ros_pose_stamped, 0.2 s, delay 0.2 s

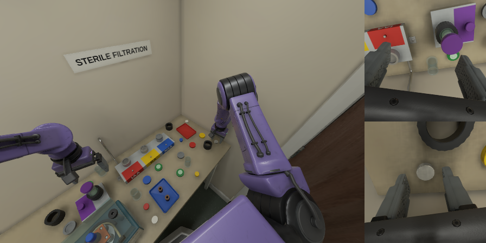R 455 -506 37, 4 -8 -100, 92 40 0, 48. L 471 160 233, 0 0 -100, 7 100 0, 94. Base. Camera 122 -42 696, 63 -36 -69, -50 -87 0
right_pose: {position: {x: 0.4547, y: -0.5057, z: 0.0373}, orientation: {x: 0.547, y: 0.836, z: -0.025, w: 0.038}}
right_gripper: {position: 0.0482}
left_pose: {position: {x: 0.4709, y: 0.1600, z: 0.2327}, orientation: {x: -0.037, y: -0.999, z: -0.001, w: 0.000}}
left_gripper: {position: 0.0940}
base: {forward: 0.0000, left: 0.0000, turn_left: 0.000}

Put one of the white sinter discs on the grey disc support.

right_pose: {position: {x: 0.4543, y: -0.5060, z: 0.0319}, orientation: {x: 0.547, y: 0.836, z: -0.026, w: 0.040}}
left_pose: {position: {x: 0.4706, y: 0.1608, z: 0.2327}, orientation: {x: -0.037, y: -0.999, z: -0.001, w: 0.000}}
